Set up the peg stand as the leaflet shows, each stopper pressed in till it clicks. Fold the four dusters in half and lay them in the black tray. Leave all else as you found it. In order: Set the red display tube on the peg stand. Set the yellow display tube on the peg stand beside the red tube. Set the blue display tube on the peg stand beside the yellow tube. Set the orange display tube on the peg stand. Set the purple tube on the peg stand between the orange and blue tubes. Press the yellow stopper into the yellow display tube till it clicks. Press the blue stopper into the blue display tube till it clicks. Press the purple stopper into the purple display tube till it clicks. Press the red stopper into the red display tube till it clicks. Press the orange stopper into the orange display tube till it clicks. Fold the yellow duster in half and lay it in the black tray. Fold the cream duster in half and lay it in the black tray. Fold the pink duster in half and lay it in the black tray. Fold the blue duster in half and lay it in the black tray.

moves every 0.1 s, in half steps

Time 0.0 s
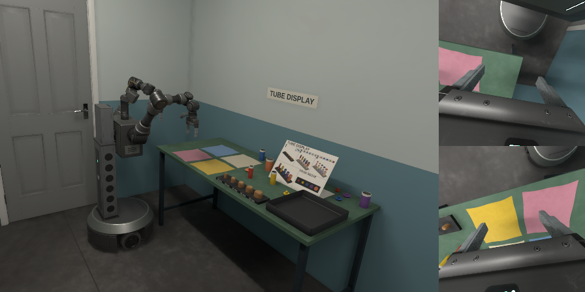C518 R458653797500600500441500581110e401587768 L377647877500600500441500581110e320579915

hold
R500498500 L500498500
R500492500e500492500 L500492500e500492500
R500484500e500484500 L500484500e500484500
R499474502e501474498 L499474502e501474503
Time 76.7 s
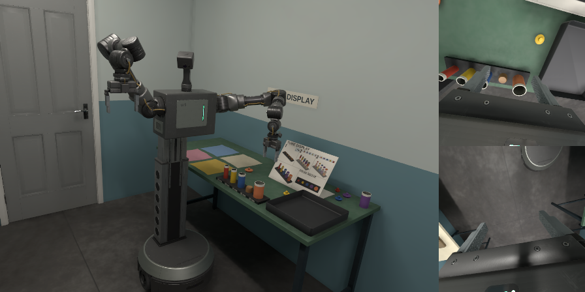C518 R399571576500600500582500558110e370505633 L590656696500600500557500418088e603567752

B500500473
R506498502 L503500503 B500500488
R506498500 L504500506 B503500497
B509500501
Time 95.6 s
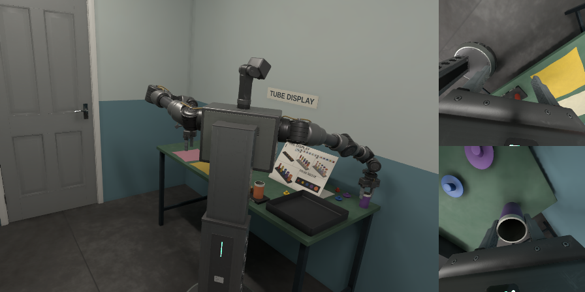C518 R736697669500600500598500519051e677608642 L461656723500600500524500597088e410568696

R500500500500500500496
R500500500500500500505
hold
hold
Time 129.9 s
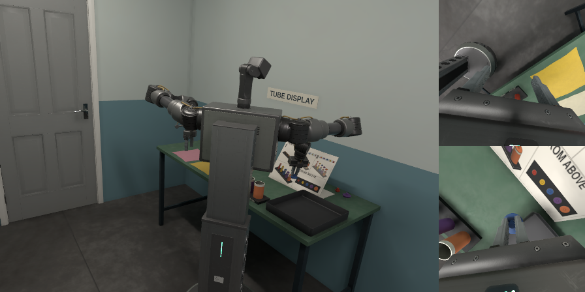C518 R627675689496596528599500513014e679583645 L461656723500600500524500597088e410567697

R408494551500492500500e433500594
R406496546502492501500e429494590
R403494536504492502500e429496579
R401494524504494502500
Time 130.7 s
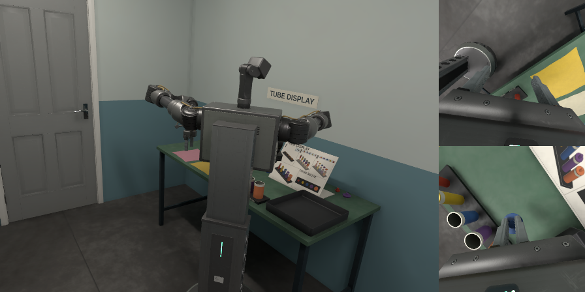C518 R588673700493594532598500521014e649583675 L461656723500600500524500597088e410567697

R394494500506494502500e400492554
R396492501506494500500e393492545
R402492501506496500500e397494540
R408494499506496502500
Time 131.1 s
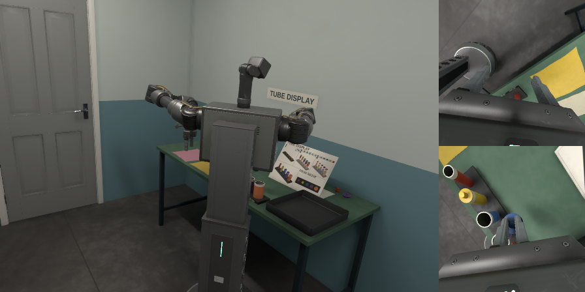C518 R570672700491593535597500525014e629582685 L461656723500600500524500597088e410567697

R418496499506496502500
R429496499506498502500
R442498500504498502500
R451502499504498502500
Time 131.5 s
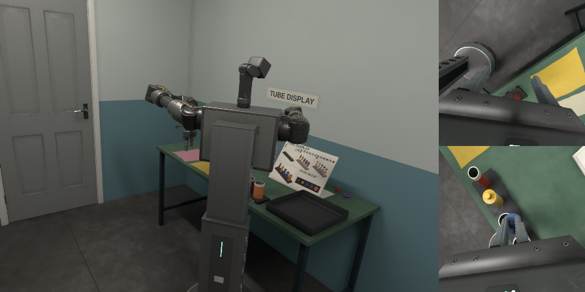C518 R553671700489592538596500527014e614583688 L461656723500600500524500597088e410567697

R470512500
R485522500
R496524500
R500520500
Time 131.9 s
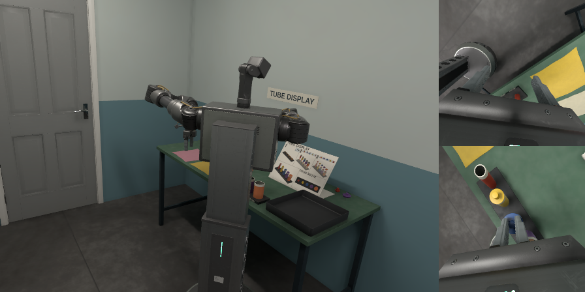C518 R549674700489591539596500527014e610586689 L461656723500600500524500597088e410567697

hold
hold
hold
R501500498
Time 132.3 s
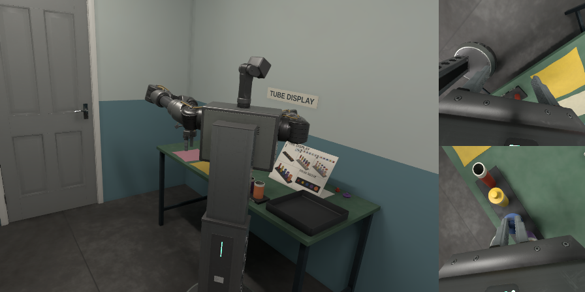C518 R549676700489591539596500527014e610587689 L461656723500600500524500597088e410567697

R503504499
R503508499
R502510501
R503510499
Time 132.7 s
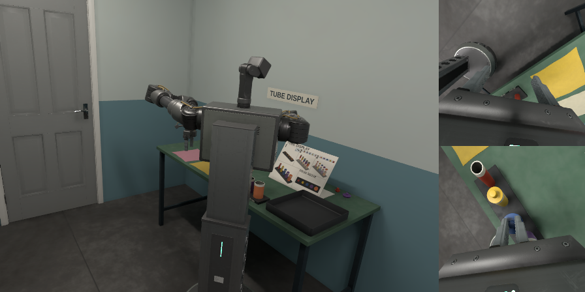C518 R549677700489591539596500527014e610588689 L461656723500600500524500597088e410567697

R501510498
R501510498
R500508500
R500508500
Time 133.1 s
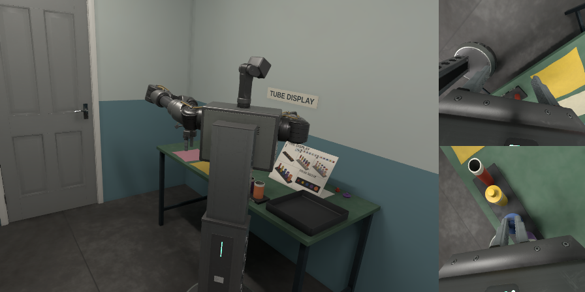C518 R549679700489591539596500527014e611590689 L461656723500600500524500597088e410567697

R500510500
R500510500
R500510500
R500510500
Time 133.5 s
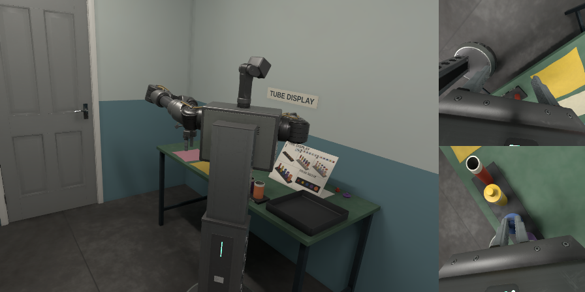C518 R549681700489591539596500527014e611592688 L461656723500600500524500597088e410567697

R501510498
R500500500
hold
hold
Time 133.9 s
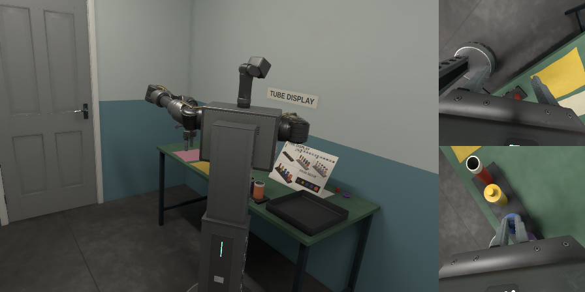C518 R549681700489591539596500527014e611592688 L461656723500600500524500597088e410567697

hold
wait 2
R500504500
R500508500
R499514502
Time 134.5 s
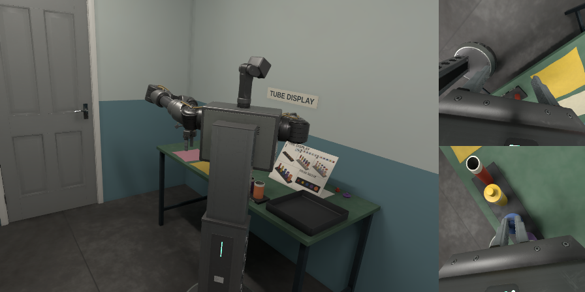C518 R549681700489591539596500527014e611592688 L461656723500600500524500597088e410567697

R499518502
hold
R501520503498500499500
R498520504
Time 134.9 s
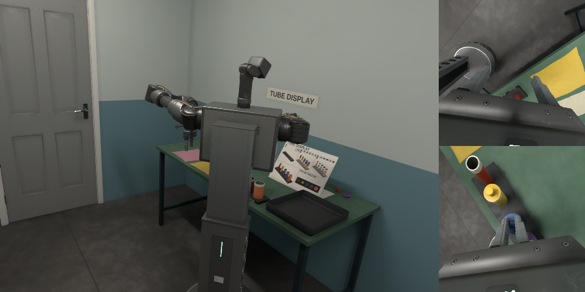C518 R549681700489591540596500527014e611592688 L461655722500600500524500597088e410567697

hold
hold
R498520504
R498522504
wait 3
R501516503498500499526
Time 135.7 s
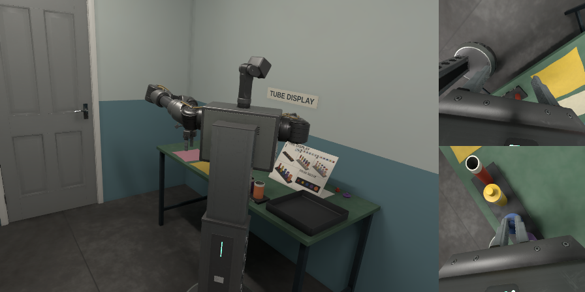C518 R549681700489591540596500527014e610592688 L461655722500600500524500597088e410567697

R502510501
R503504499
R501496498
R501484498
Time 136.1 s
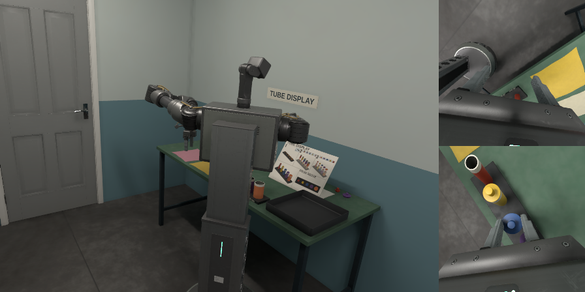C518 R549681700489591539596500527040e610592688 L461656723500600500524500597088e410567697

R501468498
R504454500
R513448499e507440503
R540460501498502499500e527434498
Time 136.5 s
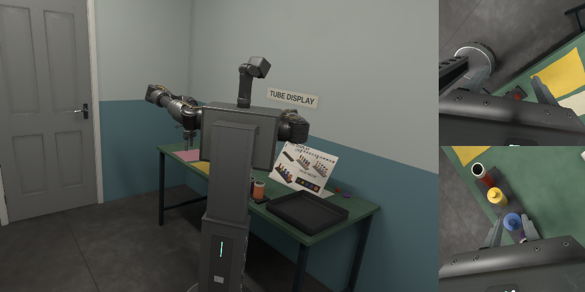C518 R550673700489591539596500527040e611585689 L460656723500600500524500597088e410567697

R569476500496506500500e558450491
R593494499496508500500e587482484
R607502498496508500500e603496475
R610508500494508498500
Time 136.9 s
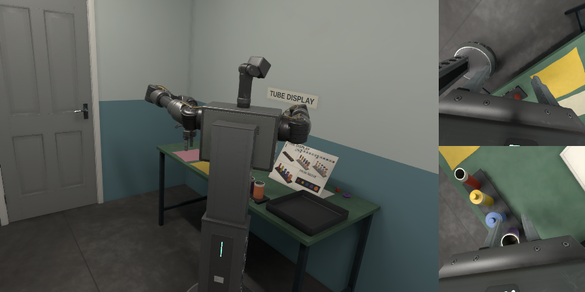C518 R566671700491592538597500523040e626579686 L461656723500600500524500597088e410567697

R608508501494510500500e609510460
R608508499494510498500e610520452
R607508498496510498500e605518444
R608506499496508498500e600506441
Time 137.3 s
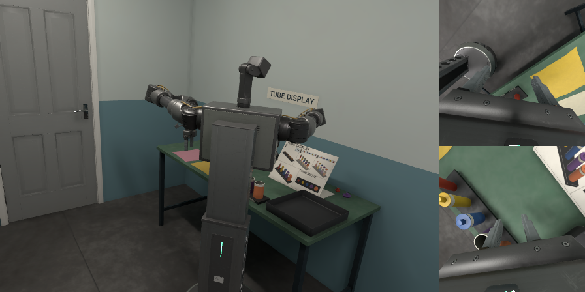C518 R587672700494594535599500516040e647581676 L461656723500600500524500597088e410567697

R609508497496508500500e596498435
R605506491496510500500e588498432
R601506481496510498500
R599504469498512499500
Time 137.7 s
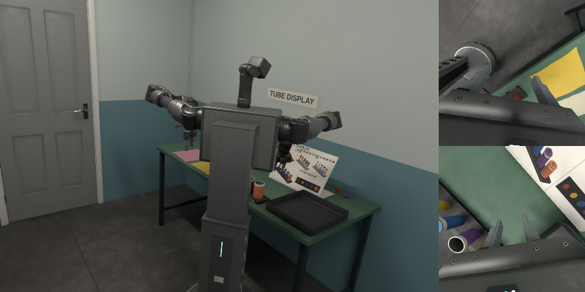C518 R608673698497595532599500510040e664581663 L461655723500600500524500597088e410567697

R597506460500512500500
R595504453500512500500
R595504448500512500500
R594504445500512500500
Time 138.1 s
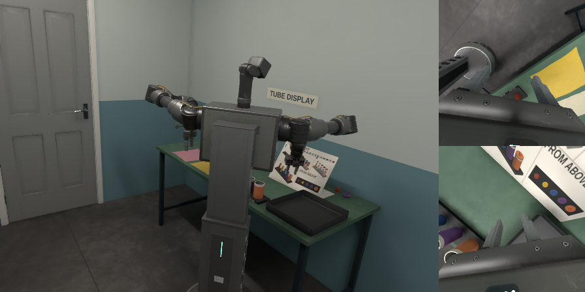C518 R627674690499595532600500502040e679582645 L461656723500600500524500597088e410567697

R594504445500512500500e559500392
R591504447501512498500
R593504447501512498500
R592504445500512500500
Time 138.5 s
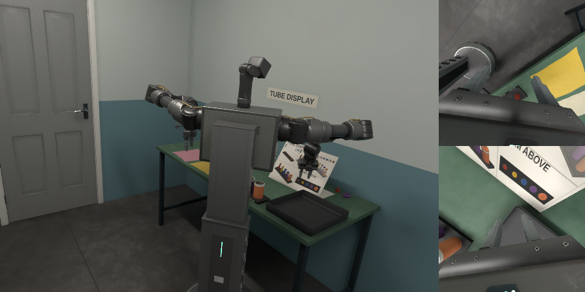C518 R645675679502594533600500494040e689583623 L461656723500600500524500597088e410567697

R593504447500514500500
R594506454500514500500
R596508466500512500500
R597510479503504499500
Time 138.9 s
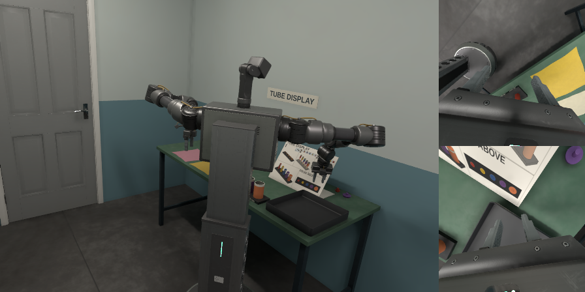C518 R661676671505595532599500486040e693585602 L461656723500600500524500597088e410567697

R597512494507498499500
R601514507510494497500
R603516516512494498500
R604516521512494498500
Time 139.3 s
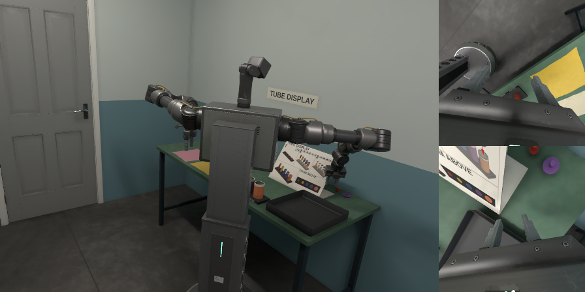C518 R683679670504593537599500488040e693586591 L461656723500600500524500597088e410567697

R603516523509494499500
R597518527510494497500e502502516
R590520535510494497500e500500530
R583524545
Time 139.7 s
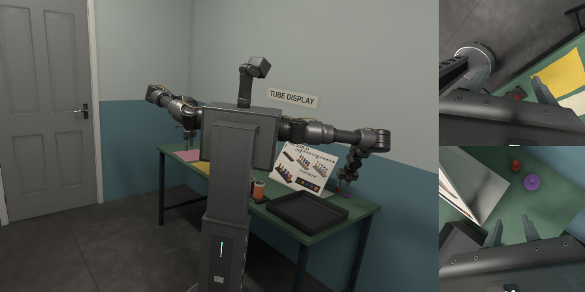C518 R702683675504590543600500492040e693587593 L461656723500600500524500597088e410567697

R573530554504498500500
R560534564
R549534565
R536528560
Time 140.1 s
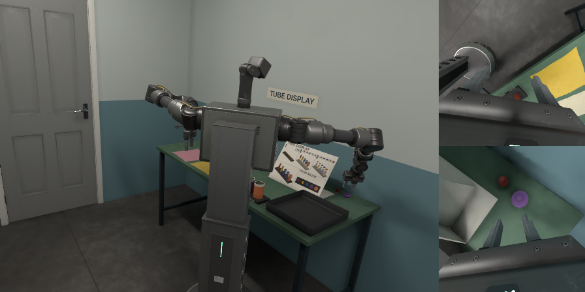C518 R715689687503589545600500493040e692590608 L461656723500600500524500597088e410567697

R531526552
R525520545
R522518537
R515514528
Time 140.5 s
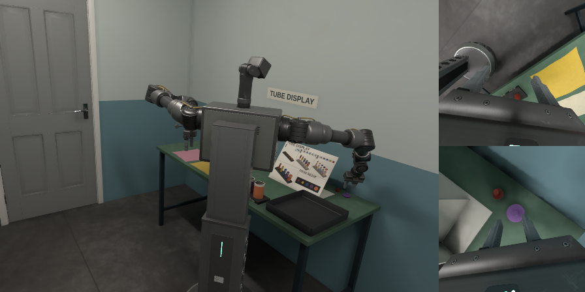C518 R721693696503589545600500493040e689595621 L461656723500600500524500597088e410567697

R512510518
R507504509
hold
hold
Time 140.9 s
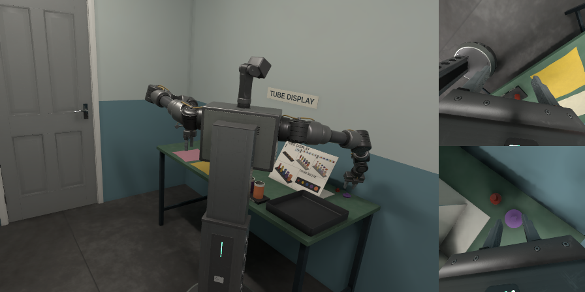C518 R722694699503589545600500493040e687597624 L461656723500600500524500597088e410567697

hold
hold
R499506502
R500512504
R500520504
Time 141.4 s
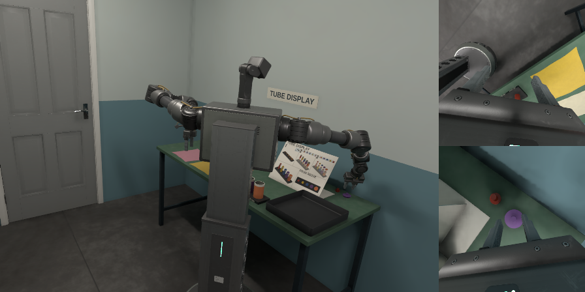C518 R722696699503589545600500493040e687598625 L461656723500600500524500597088e410567697

R501524507
R501528509
R501528509
R502528505
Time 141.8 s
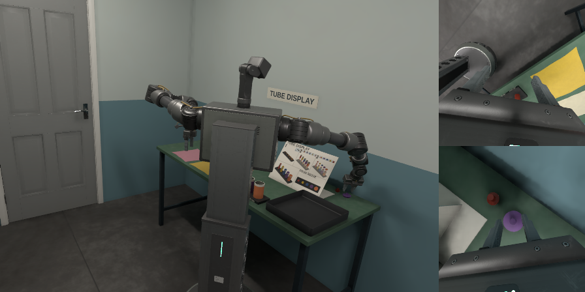C518 R722701700503589545600500493040e685603628 L461656723500600500524500597088e410567697

R501524503
R500522500
R499518502
R500514500
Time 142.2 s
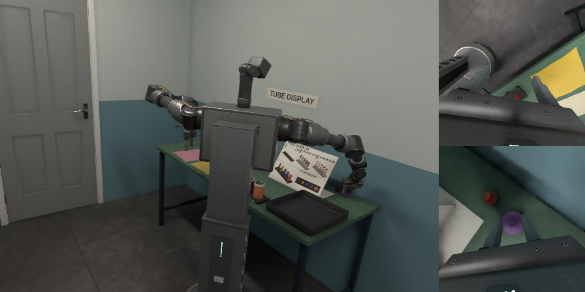C518 R723705701503589545600500493040e683607631 L461656723500600500524500597088e410567697

R500508500
R500504500
hold
hold
R500500500500500500492
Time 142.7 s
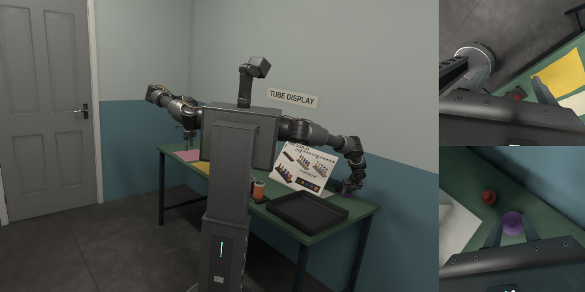C518 R723706701503589545600500493040e682608631 L461656723500600500524500597088e410567697

hold
R500500500500500500492
hold
R500500500500500500492
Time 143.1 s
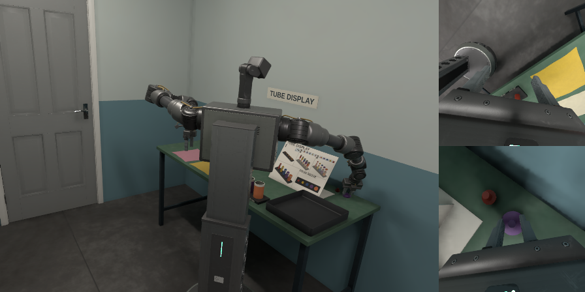C518 R723706701503589545600500493032e682608631 L461656723500600500524500597088e410567697

hold
hold
R500500500500500500492
hold
